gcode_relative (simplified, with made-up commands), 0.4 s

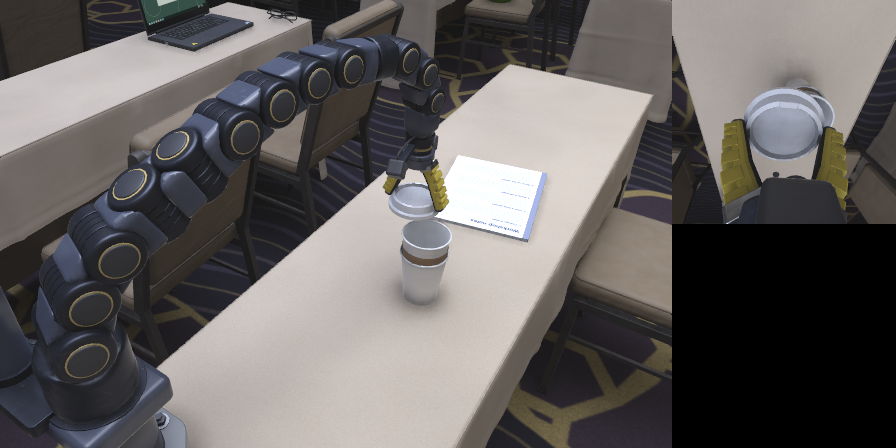R 542 -123 955, 1 0 -100, 0 -100 0, 66. Camera -185 -460 1483, 66 45 -60, 56 -83 0

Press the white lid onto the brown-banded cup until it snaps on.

G91 G1 X-8.2 Y-28.4 Z-3.0 A0.0 B0.0 C0.0 S62.6
